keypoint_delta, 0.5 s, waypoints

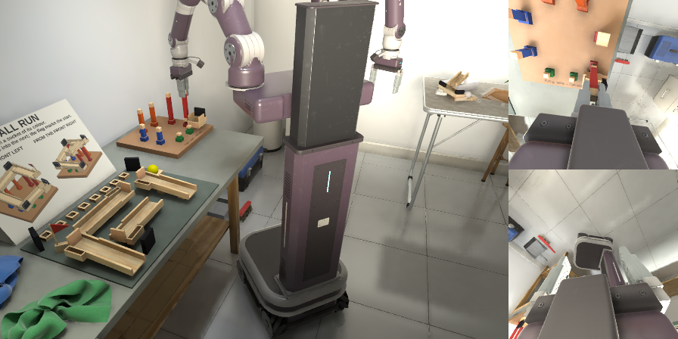R 530 470 1416, 0 100 0, 69 0 -72, 94. L -306 513 1471, -1 100 0, 38 0 93, 15. Base. Camera 690, 0 52 85, 100 0 0

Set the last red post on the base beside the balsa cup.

R500500500 L498504500494500487506500514 B500500500
